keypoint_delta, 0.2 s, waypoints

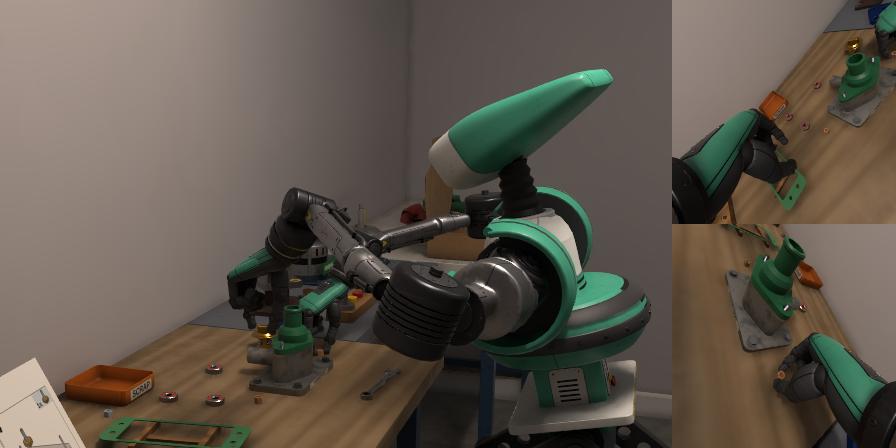R -26 560 1789, 1 100 -1, -89 0 -46, 3, tips 15 34 124, 16 60 125, 6 45 62, -10 43 56, -22 42 51. L -113 409 1436, -1 100 0, 79 1 -61, 15, tips 15 -26 125, 15 -68 126, 6 -43 74, -10 -40 66, -22 -39 60. Base. Camera 575, 0 17 99, 100 -1 0

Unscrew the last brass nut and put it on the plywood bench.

R500500500504501502496501498t500498500i500502500m500500500r500500500l500500500 L500500500496500503503500497t500500500i499500500m500500499r500500500l501500499
